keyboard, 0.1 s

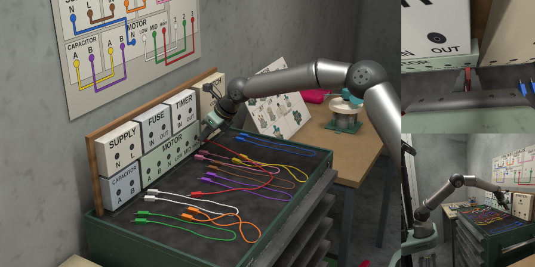R -11 695 1431, -49 81 31, 53 0 85, 12. Camera 1732, -1 43 90, 100 3 0

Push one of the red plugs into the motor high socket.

> a5 w3 x12
